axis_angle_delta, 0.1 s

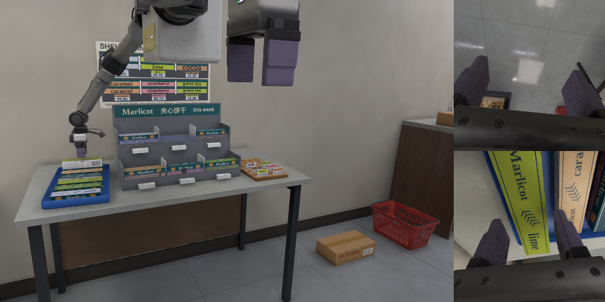R 333 -633 112, 0 0 -100, 3 100 0, 58. L 48 622 525, 0 0 -100, 0 -100 0, 94. Base. Camera 245 996 529, -37 -89 -25, -92 38 3

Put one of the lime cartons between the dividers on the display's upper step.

right position: 0.0 0.0 -0.8
left position: 0.0 0.0 0.0
base: 0.0 0.0 0.0
